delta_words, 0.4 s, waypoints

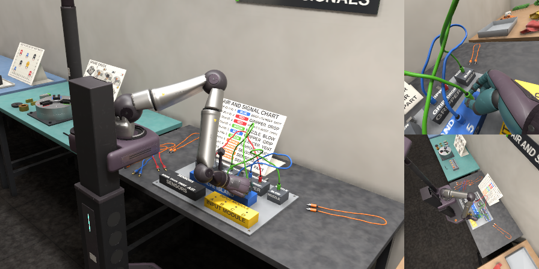R 198 839 1400, 34 62 70, 90 0 -44, 1, tips 16 36 124, 16 60 125, 7 45 63, -10 43 56, -22 42 51. Base. Camera 1726, 1 40 92, 100 -2 0

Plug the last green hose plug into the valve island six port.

R left 2 down 4 near 5 tipaway 0 close 1t505533483i507468483m500500500r500500500l500500500 B500500500
